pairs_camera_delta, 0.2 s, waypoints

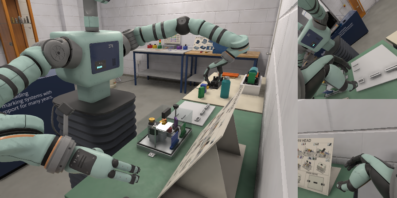R -51 144 393, 49 40 77, 78 18 -59, 43, tips 12 12 104, 20 67 105, 6 67 105. L 324 -94 949, 2 93 36, 98 6 -21, 35, tips 13 -15 104, 20 -63 106, 6 -63 105. Base. Camera 469, -2 -93 -36

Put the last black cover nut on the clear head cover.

R: position x=-2 y=+6 z=+9 rotation rx=-3.5 ry=-2.2 rz=+1.1 grip=+1 thumb thumb_x=+0 thumb_y=+0 thumb_z=+0 index index_x=+0 index_y=+0 index_z=+0 middle middle_x=+0 middle_y=+0 middle_z=+0 | L: position x=+0 y=+0 z=+0 rotation rx=+0.0 ry=+0.0 rz=-0.1 grip=-1 thumb thumb_x=+0 thumb_y=+0 thumb_z=+0 index index_x=+0 index_y=+0 index_z=+0 middle middle_x=+0 middle_y=+0 middle_z=+0 | base forward=+0 left=+0 turn_left=+0.0
